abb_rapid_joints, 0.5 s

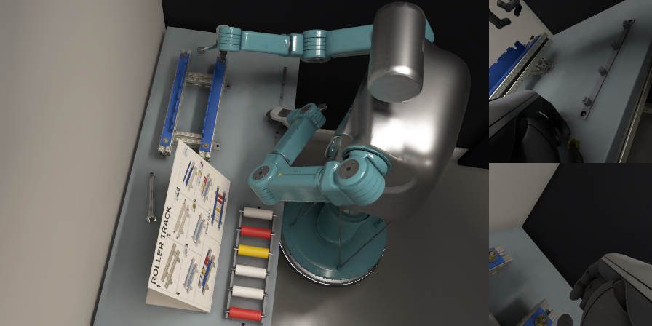R joints 56 0 -34 67 -13 -109 84, 599 -177 923, 0 0 -100, 43 -90 0, 12, tips 17 27 107, 17 66 108, 6 43 74. L joints 51 6 -101 101 6 -87 92, 334 -66 775, 0 0 -100, -98 21 0, 11, tips 17 -28 106, 18 -65 107, 6 -44 74. Torso joints 328. Base. Camera 167 811 2365, 13 -40 -91, -92 -39 4
T_ROB_R: MoveAbsJ [55.9,0.0,-33.7,66.8,-12.8,-109.3,83.7], vmax, fine, tool0;
T_ROB_R: g_MoveTo 12.4;
T_ROB_R: Set_thumb [17.1,27.3,106.6];
T_ROB_R: Set_index [17.3,66.0,107.8];
T_ROB_R: Set_middle [6.4,43.3,74.1];
T_ROB_L: MoveAbsJ [51.3,6.1,-100.9,101.2,5.9,-86.6,91.6], vmax, fine, tool0;
T_ROB_L: g_MoveTo 11.3;
T_ROB_L: Set_thumb [17.0,-28.3,106.0];
T_ROB_L: Set_index [17.7,-65.3,106.8];
T_ROB_L: Set_middle [6.2,-43.8,74.3];
Set_torso [328.3];
Set_base [0.0,0.0,0.0];

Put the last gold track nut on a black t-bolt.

T_ROB_R: g_MoveTo 12.2;
T_ROB_R: Set_thumb [17.0,27.4,106.6];
T_ROB_R: Set_middle [6.3,44.0,74.1];
T_ROB_L: MoveAbsJ [51.2,6.1,-101.0,100.9,5.8,-86.4,91.6], vmax, fine, tool0;
T_ROB_L: g_MoveTo 3.6;
T_ROB_L: Set_thumb [17.0,-33.3,106.0];
T_ROB_L: Set_index [17.8,-59.0,108.0];
T_ROB_L: Set_middle [6.1,-43.8,74.5];
Set_base [0.0,-0.1,0.0];
